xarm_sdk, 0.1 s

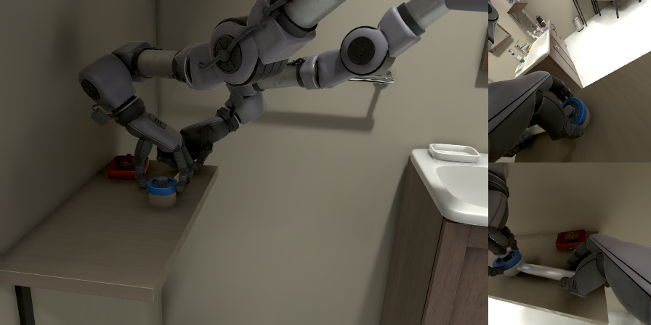R 592 19 20, -30 64 -71, 90 43 0, 14, tips 15 31 124, 21 58 125, 5 61 125, -12 43 56, -28 41 51. L 522 164 44, 1 0 -100, 78 62 0, 54, tips 16 -12 125, 24 -80 125, 5 -81 126, -12 -41 57, -27 -39 52. Base. Camera -115 749 415, 56 -75 -35, -79 -61 4
right.set_servo_cartesian([592.1, 18.5, 20.3, -180.0, -45.1, 115.4])
right.set_gripper_position(124)
right.move_thumb(15.4, 30.7, 123.8)
right.move_index(21.4, 58.2, 124.6)
right.move_middle(5.0, 61.1, 125.1)
right.move_ring(-11.8, 42.8, 56.0)
right.move_little(-27.8, 40.6, 51.0)
left.set_servo_cartesian([521.9, 164.2, 43.5, 179.9, 0.4, 128.3])
left.set_gripper_position(478)
left.move_thumb(15.9, -11.9, 124.5)
left.move_index(23.5, -80.4, 125.4)
left.move_middle(5.0, -81.3, 125.5)
left.move_ring(-11.6, -41.0, 57.4)
left.move_little(-27.4, -38.6, 52.4)
base.move(0.0, 0.0, 0.0)

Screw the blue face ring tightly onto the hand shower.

right.set_servo_cartesian([588.8, 19.0, 17.0, -179.7, -45.1, 115.3])
right.set_gripper_position(5)
right.move_thumb(18.1, 62.0, 110.7)
right.move_index(20.5, 40.8, 116.9)
right.move_middle(5.0, 44.9, 117.2)
right.move_ring(-11.6, 42.4, 56.0)
right.move_little(-27.6, 40.7, 51.0)
left.set_servo_cartesian([521.0, 162.8, 43.6, 180.1, 0.2, 126.1])
left.set_gripper_position(470)
left.move_thumb(15.0, -12.9, 124.5)
left.move_index(23.5, -80.9, 124.9)
left.move_middle(5.0, -82.2, 125.5)
left.move_ring(-11.4, -40.6, 57.7)
left.move_little(-27.4, -37.6, 53.2)
base.move(0.1, 0.0, 0.0)
